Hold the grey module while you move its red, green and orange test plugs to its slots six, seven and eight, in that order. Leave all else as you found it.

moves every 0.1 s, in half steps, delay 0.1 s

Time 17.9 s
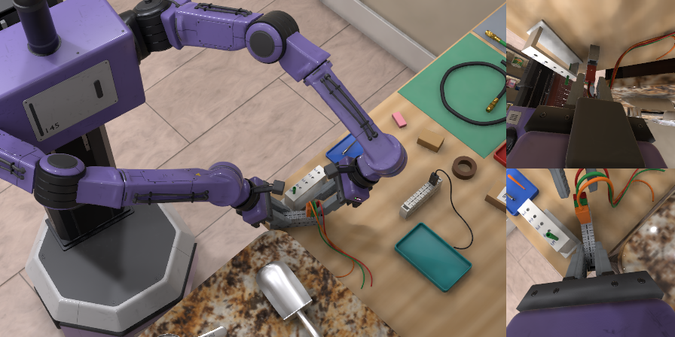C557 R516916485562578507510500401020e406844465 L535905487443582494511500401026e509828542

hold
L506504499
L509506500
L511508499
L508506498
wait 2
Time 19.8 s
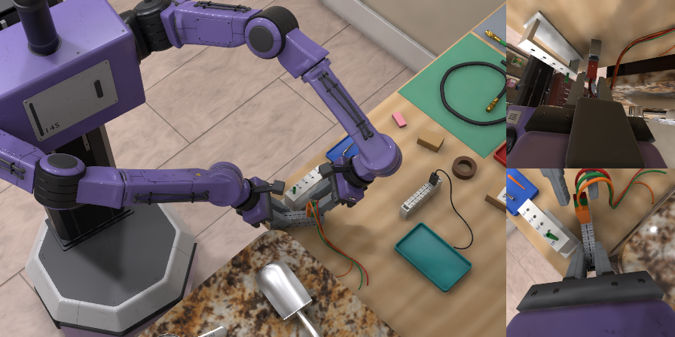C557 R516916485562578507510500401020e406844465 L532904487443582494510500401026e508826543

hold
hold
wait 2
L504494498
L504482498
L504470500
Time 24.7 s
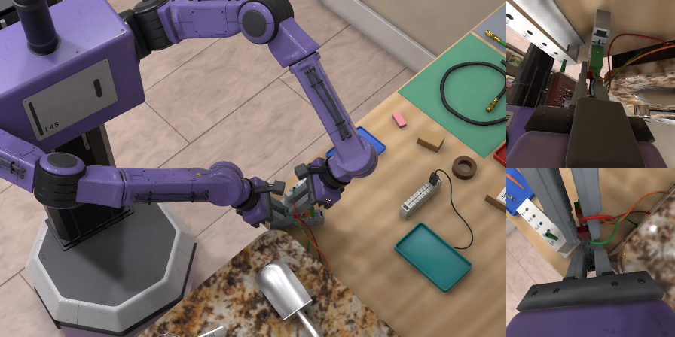C557 R516916485561579506510500401020e407844465 L520904486443582493510499401017e506818545

hold
L502526499502500499500
L500520500503500496500
L500514500502500495500
R503522501499498503500 L500508500503500494500
L499510498
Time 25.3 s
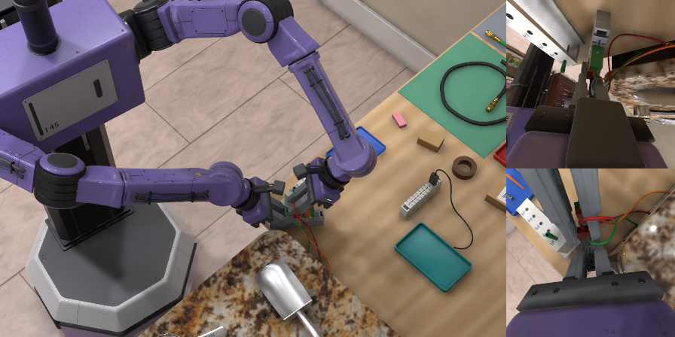C557 R516916485561579506510500400020e406844465 L520904486445583493511499401017e505817546

L499514498
L499520498
L499524498
hold
hold
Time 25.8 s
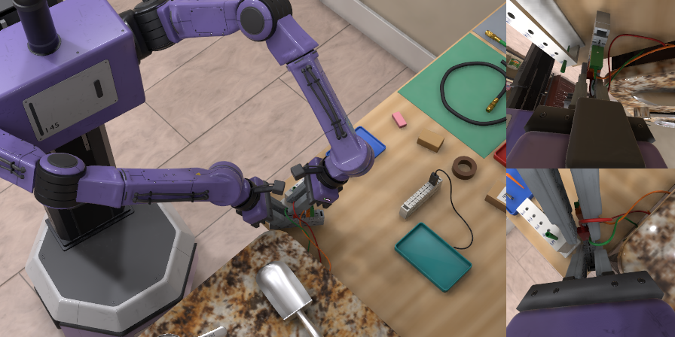C557 R516916485561579506510500401020e406844465 L519904486447584493511499401017e505816545

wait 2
R505522502 L502514499
L502508499501502502510
L502506499
L500504496
hold
L502504495
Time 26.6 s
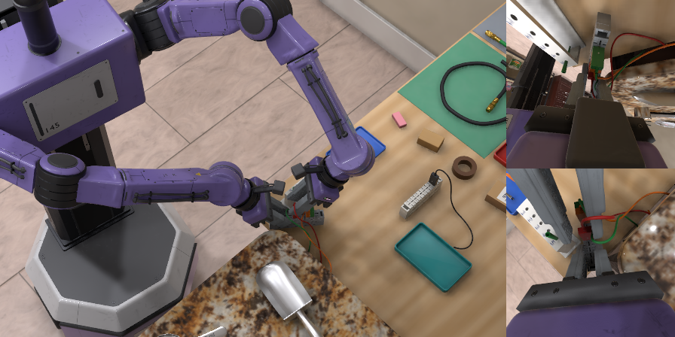C557 R516916485561579506510500401020e406844465 L520904486447584494510499401026e505815546

L509492495
L519472497
L535448498500500504500
L555434501
L577452505500500509500
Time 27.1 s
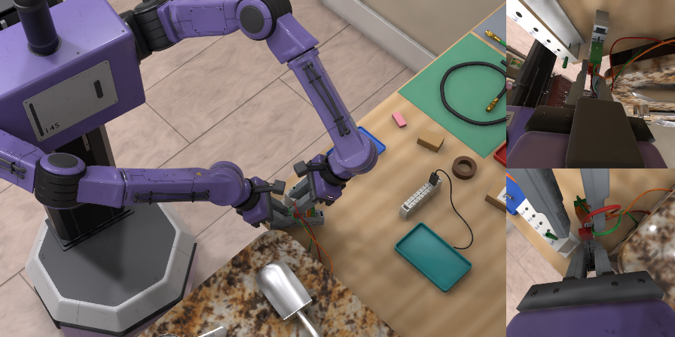C557 R516916485561579506510500401020e407844465 L521900486446584494510499400027e505815546

L590484508500500513500
L580528506500500518500
L554560504498500519500
L519570502498500519500
R504520500 L493564499498500519500
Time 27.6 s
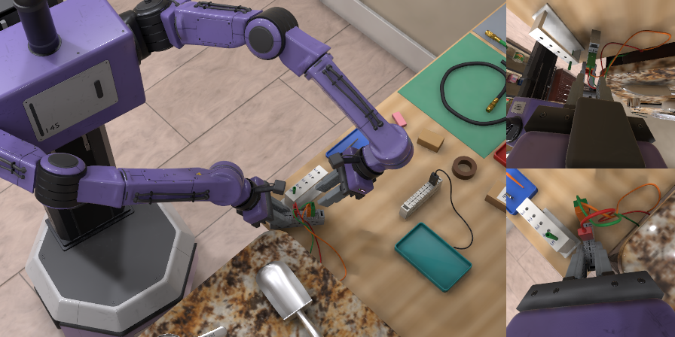C557 R516916485561579506511500401020e407844465 L536896487439579494510500401027e509828542

L471540497498500517500
L461518495498500514500
L465504493498500510500
L477500494
hold
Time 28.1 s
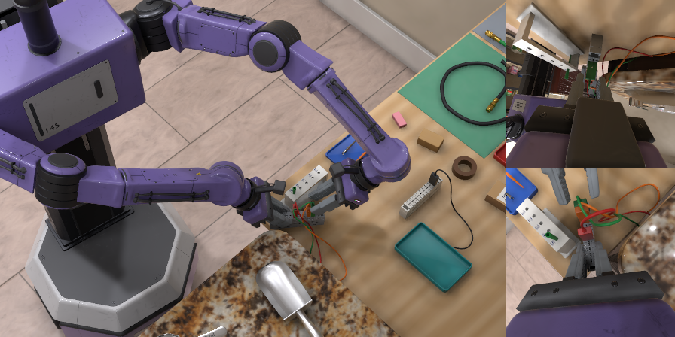C557 R516916485561579506511500401020e407844465 L530904487431572493510500400027e510834541

L499502498501500502500
hold
hold
hold
L504504498500500500482
hold
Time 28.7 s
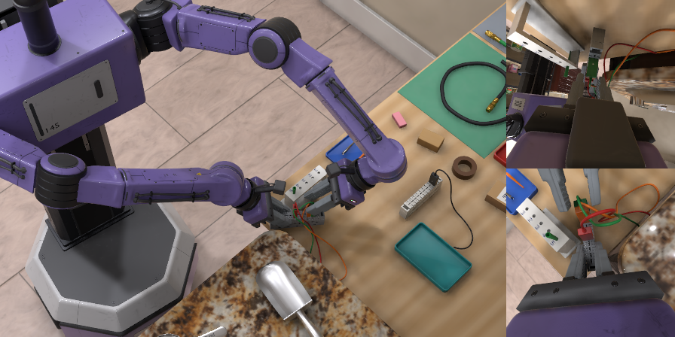C557 R516916485561579506511500401020e407844465 L529903487430571493510500401027e510832542

hold
hold
hold
L504504500501500502500
hold
hold
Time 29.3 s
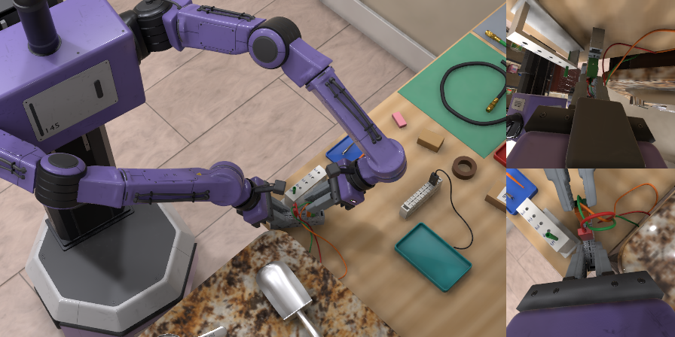C557 R516916485561579506511500401020e407844465 L529903487430571493510500401017e510832542

L504504498
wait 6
L502496499
L502486499
L502476499
L503466501
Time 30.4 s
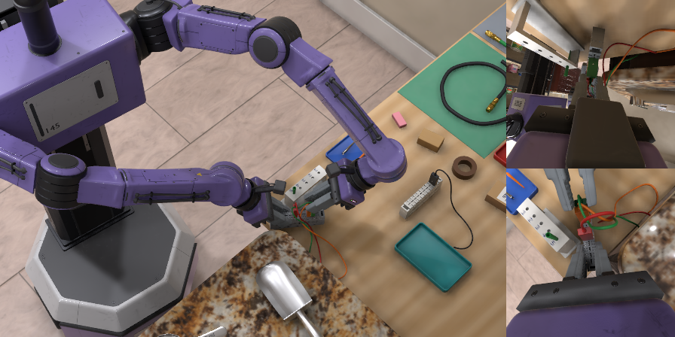C557 R517916485561579507511500401020e407844465 L529903487430571493510500401017e510832542

L505460509
L504460516
L495460521
L480464522
L457476513e494452541
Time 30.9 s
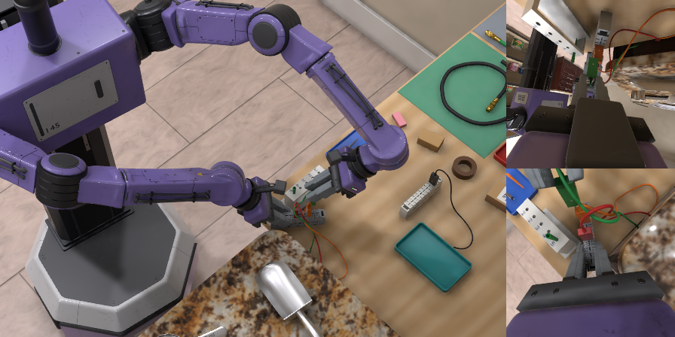C557 R517916485561579506511500401020e407844465 L528894489430571493510500401017e510826546

L442490501
L438506489
L445518481
L466528473
L487538471
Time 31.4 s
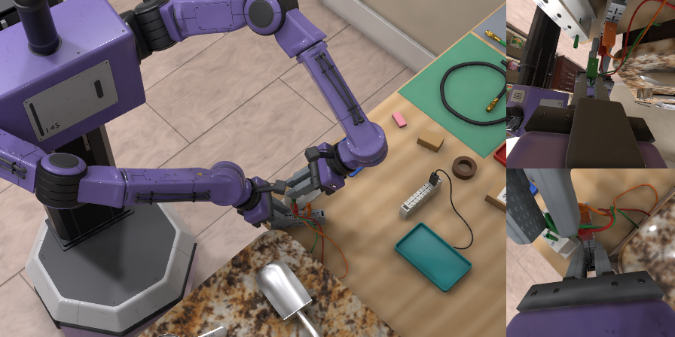C557 R517916485561579506511500401020e407844465 L516893489430571493510500400017e508818551

L503538476
L510536484
hold
hold
hold
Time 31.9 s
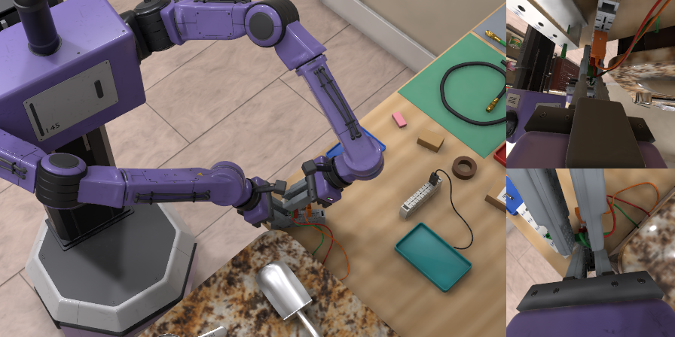C557 R517916485560579506511500401020e407844465 L516899485429571493510500401017e508822547

L504504498
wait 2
L505506497499498503500
L508508498500498504500
L508510498
L506512499
L504514498
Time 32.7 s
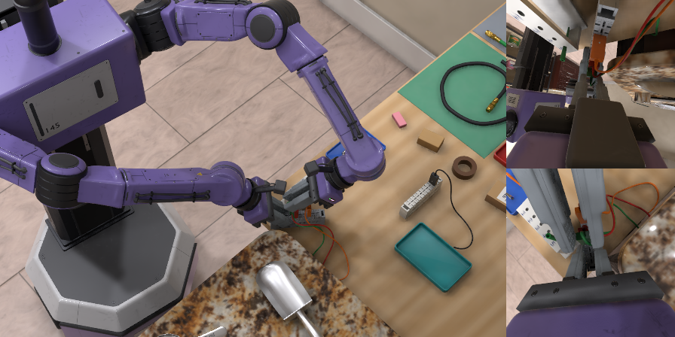C557 R517916485560579506511500401020e407844465 L517900485428569492511500401017e509823547

L504516498
hold
hold
hold
L504514498
L504520498
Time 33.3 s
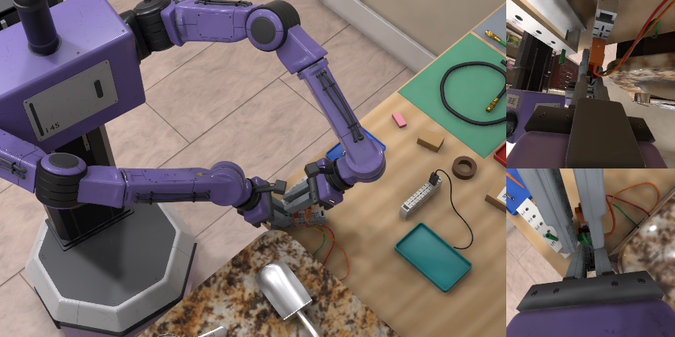C557 R517916485560579506511500401020e407844465 L517901485428569492511500401017e509824546

L504524498
L504526498
L504528498
R503520501 L504532498
hold
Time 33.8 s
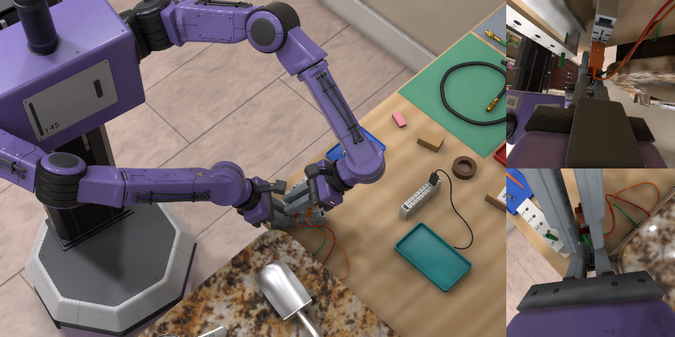C557 R517916485560579506511500401020e407845465 L517903485428569492511499401017e509825545

hold
hold
R501510502 L502514499
R500502500500500500510 L500508500
R500500500500500500509 L500506500
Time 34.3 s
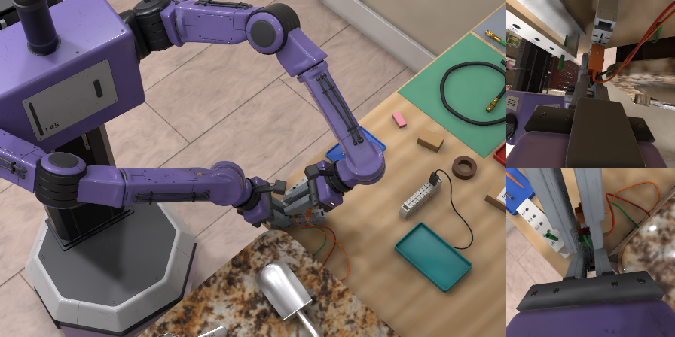C557 R517916485560579506511500401020e407845465 L517903485428569492511499401017e509826545

hold
hold
R500498500
R493498499501500497500
R484498499
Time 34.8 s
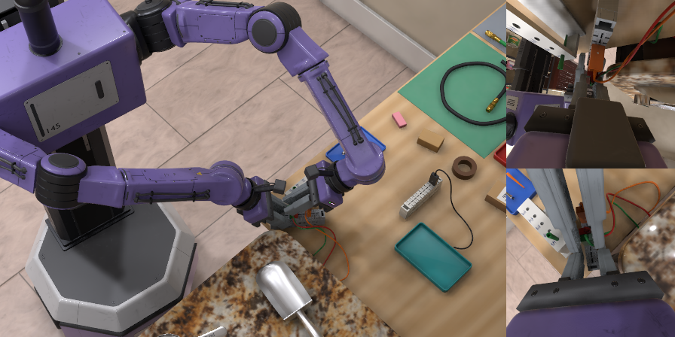C557 R516916485561579506511500401029e406844465 L517903485428569492511500401017e509825546

R484500499501500497500
hold
hold
hold
hold
R500500500500500500472
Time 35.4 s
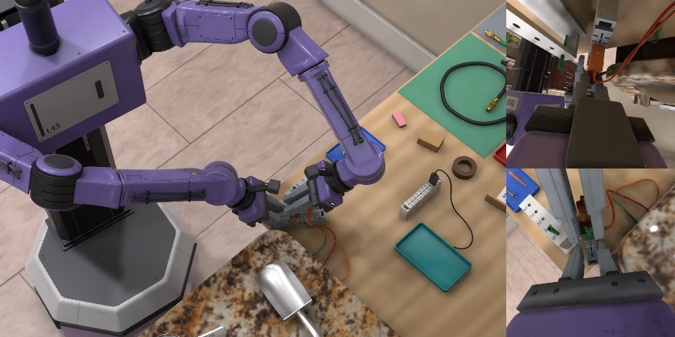C557 R514916486562578507511500401029e405841463 L517903485428569492511500401017e509825546

hold
hold
hold
R501502502 L500506500499500498510
R501512502501498502500 L500506500499500498509
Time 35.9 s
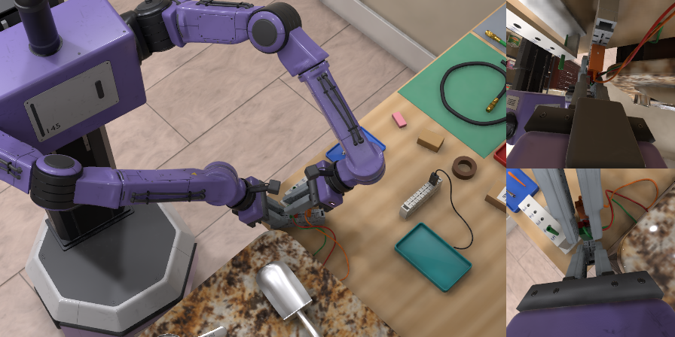C557 R514916485562578506511500401020e405841463 L517903485428569492511500401017e509825546

R499522503500498504500 L502502499
R498524501 L513486500
R501524502 L530470502
L553450502
R503524501 L572440504501500497500
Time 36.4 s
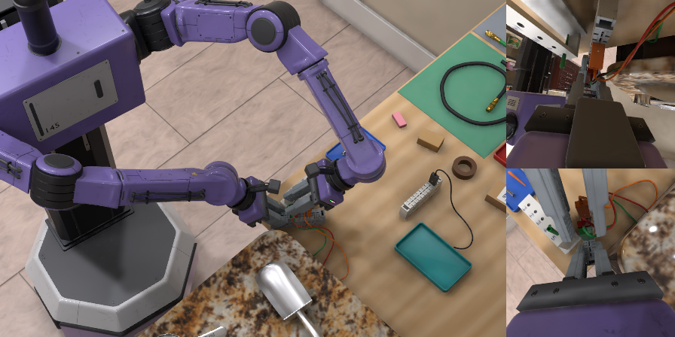C557 R514916485562578506511499401020e405842463 L518902486429570492511499401026e509825546

L583456504503500485500
L584486506504500473500
L567528504
L544558502502500490500
L513570500501500506500
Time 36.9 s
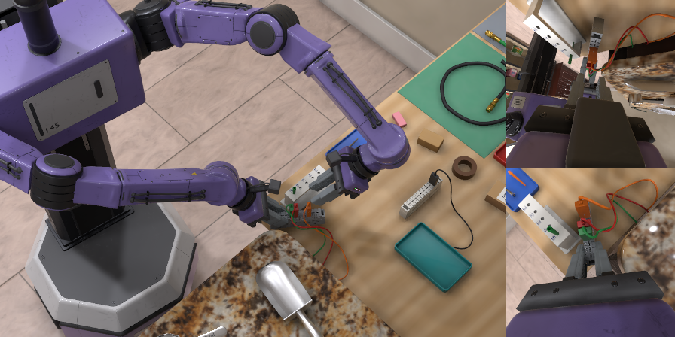C557 R514916485561579506511499401020e405842463 L532894487437577493511500401026e509826544

L489564497498500514500
L468540494499500516500
L458516493498500514500
L462502492498500510500
L475498495
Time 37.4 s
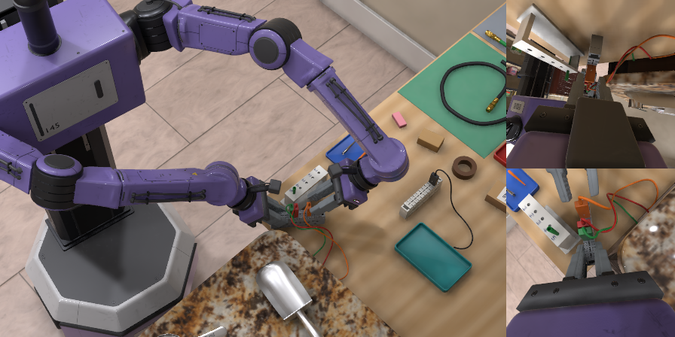C557 R514916485561579507511500401020e405842463 L530905487431572493511500401026e510833542

hold
hold
hold
hold
hold
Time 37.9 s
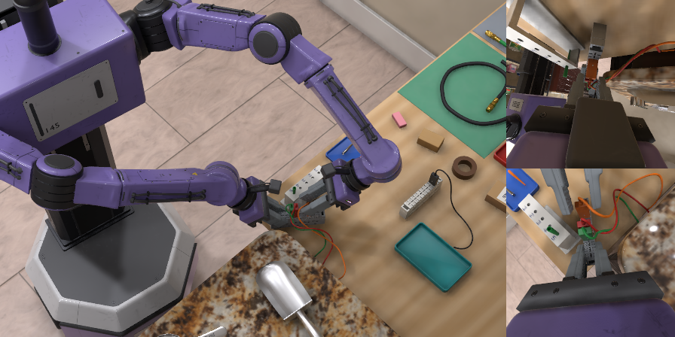C557 R514916485561579507511500401020e405842463 L526904487430571492511500401026e510831543

L504504498501500502483
hold
hold
hold
hold
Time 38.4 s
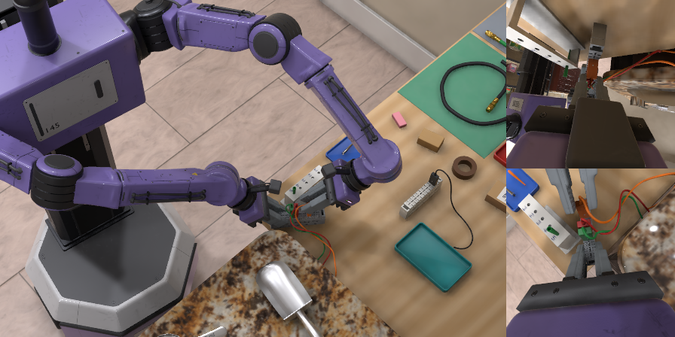C557 R514916485561579507511500401020e405842463 L526904487430571492511500401017e510831543

hold
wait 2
L504492498
L504482498
R503524501 L503470501
L502460504
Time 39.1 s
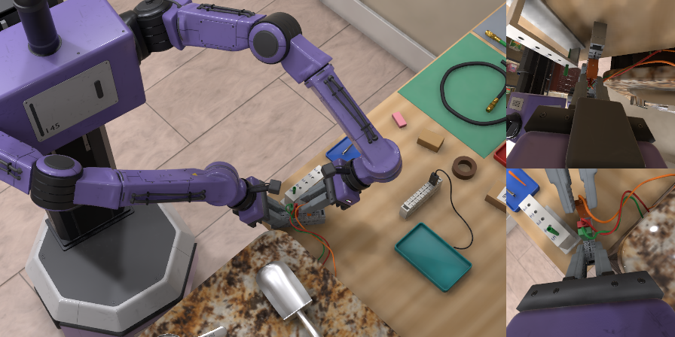C557 R514916485562578507511500401020e405842463 L526903487430571493511500401017e510830543

L501454515
L496452522
L475462522
L450476512
L433496501
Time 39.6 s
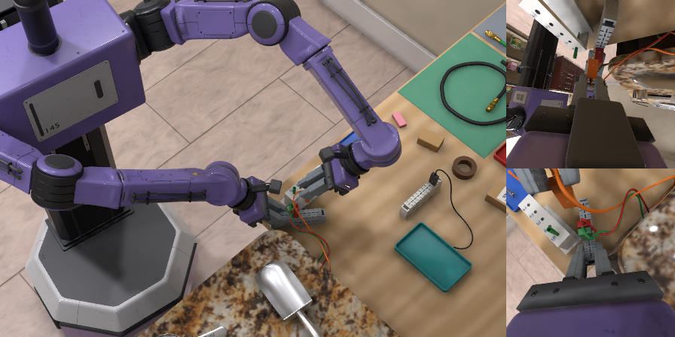C557 R514916485561579507511500401020e405842463 L524893490430571492511500401017e509823549

L434508494500500500500
L454522485
L479528481
L498530474
L508526471
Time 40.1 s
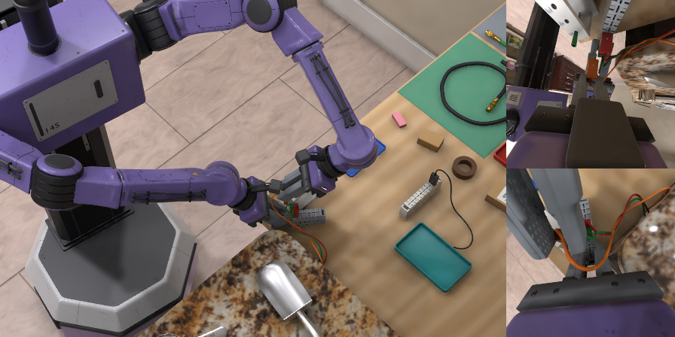C557 R514916485561579507511500401020e405842463 L513895489430571492511500401017e507816552

L508524476
L509524486
L506520495
hold
hold
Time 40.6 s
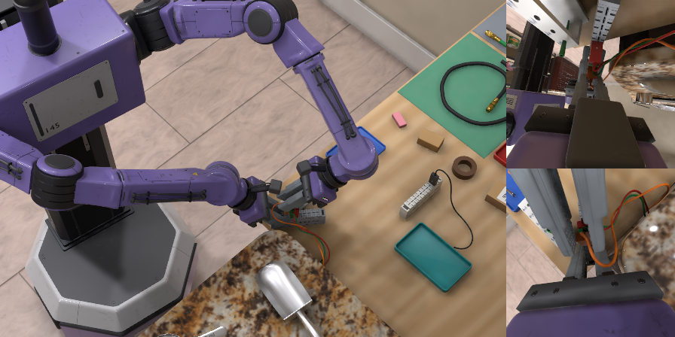C557 R514916485561579507511500401020e405842463 L513900485430571492511500401017e508820547

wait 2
L505506497501498502500
L508508498
L508512498500498504500
L508512498
L505514497
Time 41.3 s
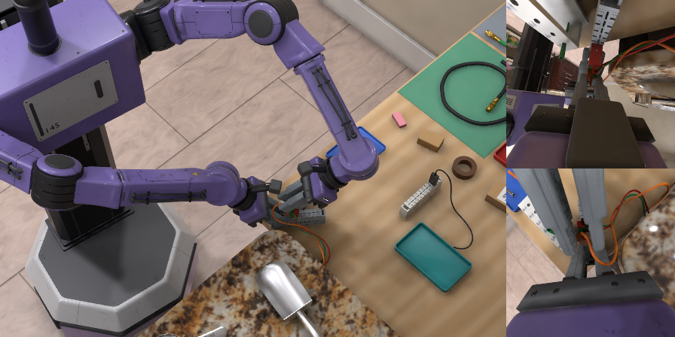C557 R514916485561579507511500401020e405842463 L514900485429570491512500401017e508821547

L504514498500500500500
hold
L504510498
hold
hold
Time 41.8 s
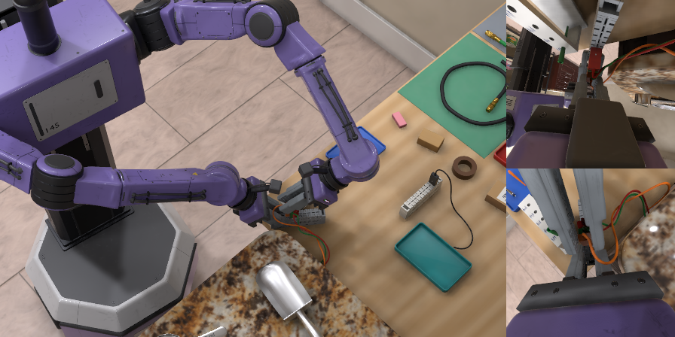C557 R514916485561579507511500401020e405842463 L514902485429570491512499401017e509822547

L504514498
L504518498
L504524498
L504524498
L504528498
L504530498
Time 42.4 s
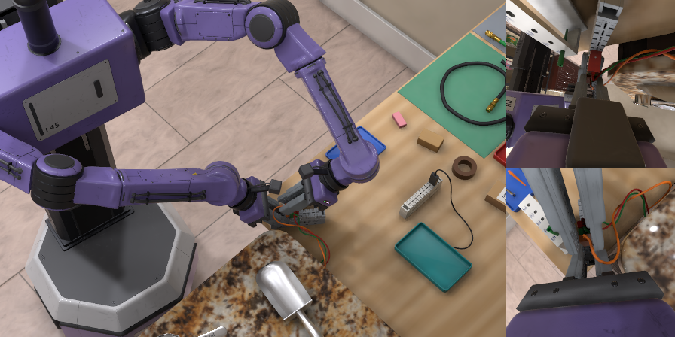C557 R514916485561579507511500401020e405843463 L514903485429569491512499401017e509823546

L504528498
hold
hold
L504516498
L504508498502500499510
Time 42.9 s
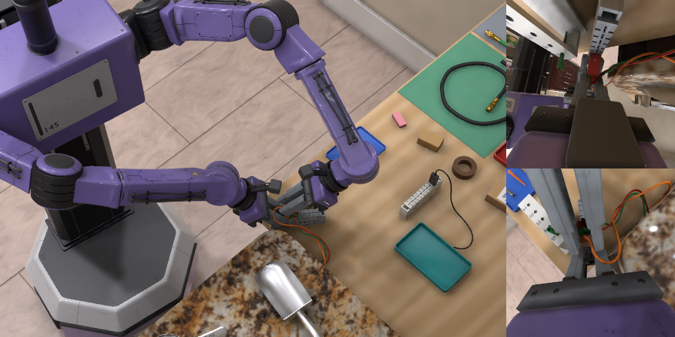C557 R514916485561579507511499401020e406843463 L514904485429569491512499401017e509824546

L504508498502500499509
hold
hold
R502522499 L506498499
R500512500 L516486501
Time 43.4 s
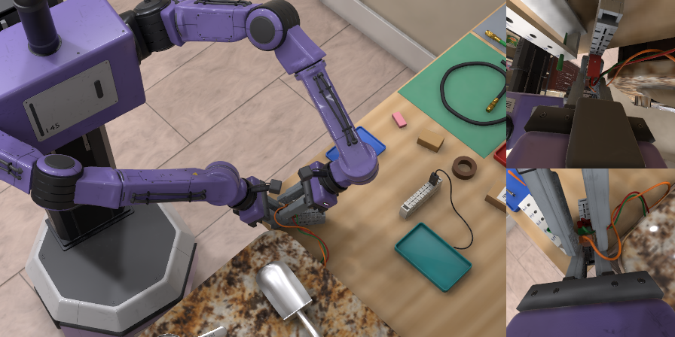C557 R514916485561579507511500401020e405842463 L514905485429570491512500401026e509823546

R500502500500500500510 L530470500
R500500500 L544452502
R498496501 L552442505500500496500
R489482501 L547450507502500486500
R478468500 L539468507502500474503
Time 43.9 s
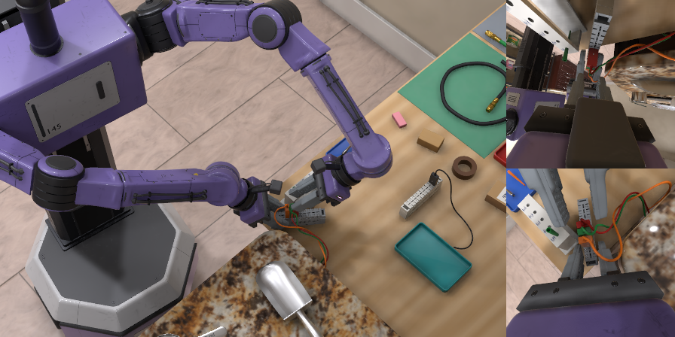C557 R515916485561579507511500401030e405842463 L521897486430571491512500401026e509823547

R467454497 L531490504504500464500
R455446496500500500504 L526502502505500457503e478452505
R437440496e455422469 L523508501506502454500e473450505
R419438499500500500505 L523510501507500452500
R402438501 L524512503507500452500
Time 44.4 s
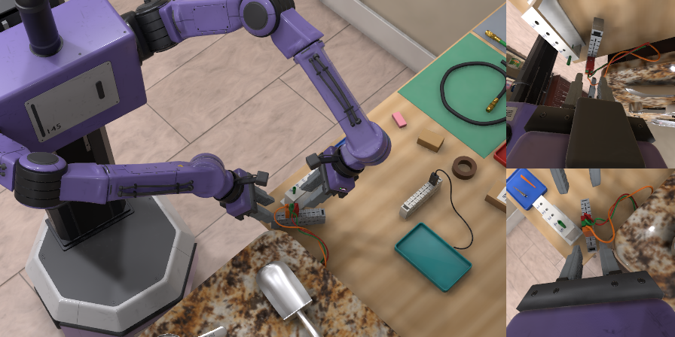C557 R506906485561579506511499401038e400832458 L528895487451587494512500401030e505814548

R391440502500500500505 L522514502507500452500
R388440502 L517518502507500452500
R391444502 L514522502505500453503
R409454502 L510528502505500453500
R429466503 L507534501505500453500
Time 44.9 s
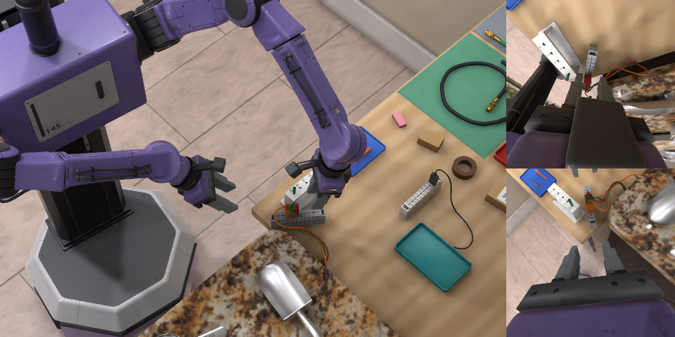C557 R484893485562578506511499401043e384813452 L532899487482598498512500401030e497804546

R459480503 L504538500507500452500
R480490501501500502503 L503542501505500453500
L500536500505502457500
L498530501502500465500
L498518501502500478500
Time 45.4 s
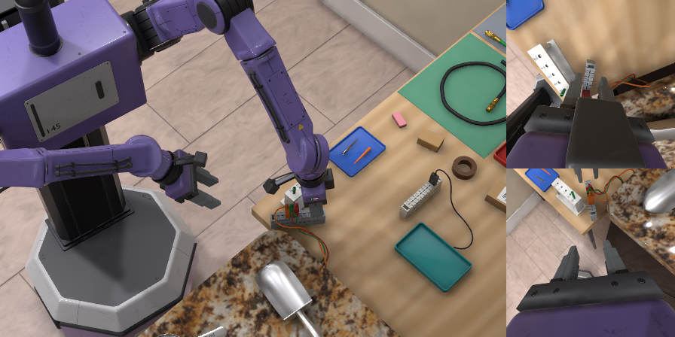C557 R477890485562579506511499401046e376809450 L533907487515599502512500401033e484798537

hold
L500502500
hold
hold
hold
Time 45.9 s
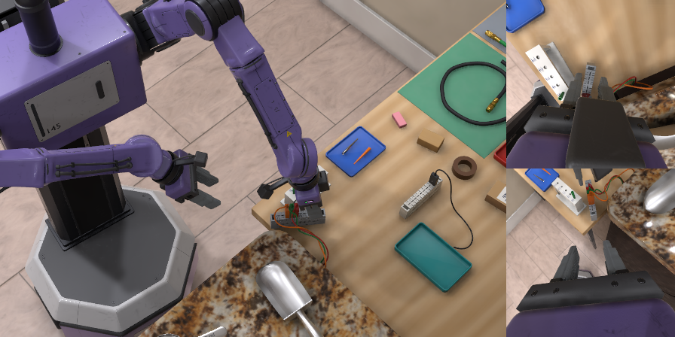C557 R477890485561579507511500401046e376809450 L532908487522598503512500401033e479798532

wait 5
L496498502
hold
L496496502
L498498501
hold
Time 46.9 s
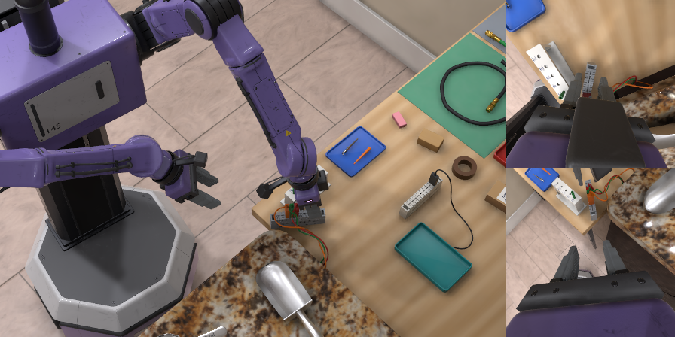C557 R477890485561579507511500401046e376809450 L532908488522598503512500401033e479797532

hold
L503514501
L508526503500502500500
L511538503
L512542501
L512540501
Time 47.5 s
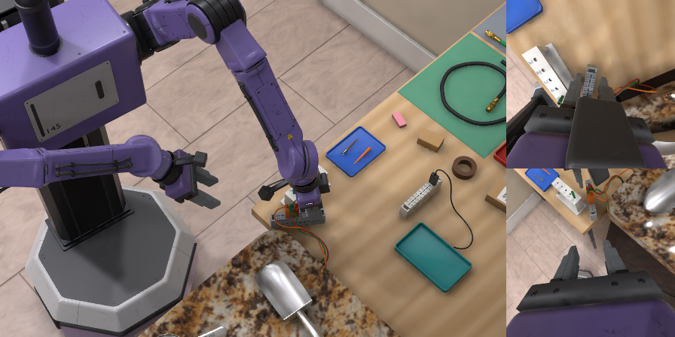C557 R477890485561579506511500401046e376809450 L533912488522598503511500401033e480799531

L509536500e517522489
R500500500 L505524502e512514494
Le508508498
hold
L500500500499500498497
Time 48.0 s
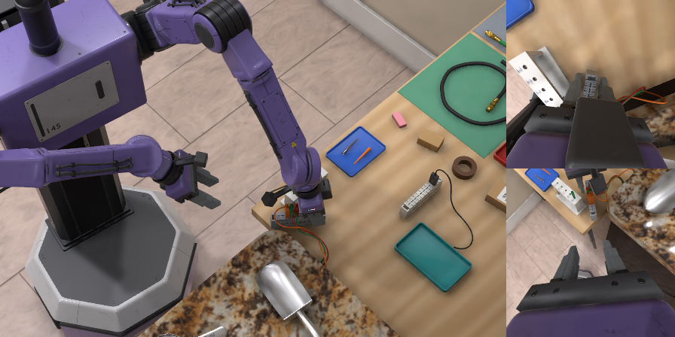C557 R478890485561579506511500401046e376809450 L535918488522598502511500401033e483803529

hold
hold
hold
hold
L498500501500500500478
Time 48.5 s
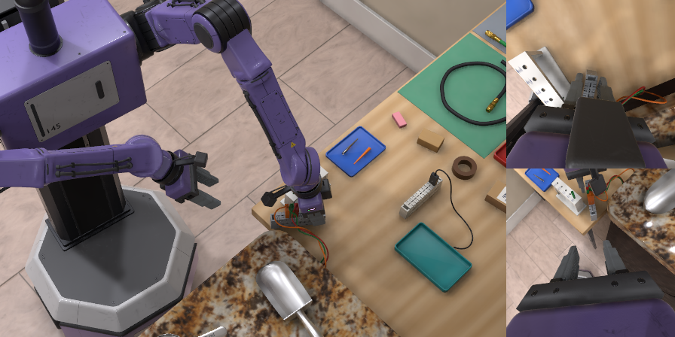C557 R477890485561579507511500401046e376809450 L535918488522597502511500401030e483803529

hold
hold
hold
L506500499
L517500502500498500500
L535500502500494500500
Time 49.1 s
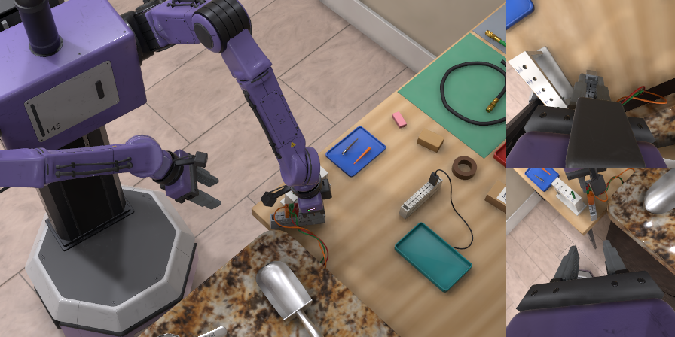C557 R477890485561579507511500401046e376809450 L535918488522597502511500401019e483803529

L555500503500490500500
L570500500500488500500
L580500499500484500500
L583498495500482500500
L584498493500480500500
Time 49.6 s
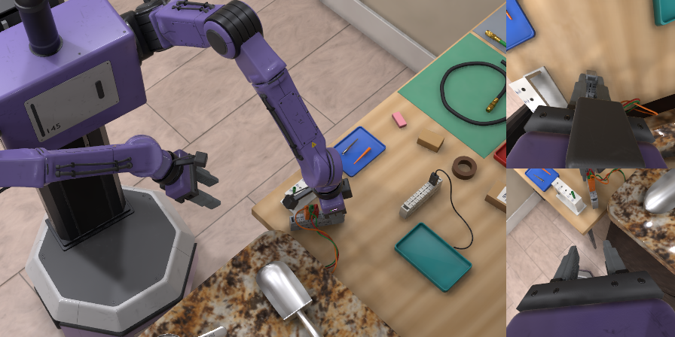C557 R477890485561579506511500401046e376809450 L547918488522598504519500402019e489808529

L585498490500480500500
L584500488500478500500
L583498486499478498500
L579498484499476498500
L570498484499478498500
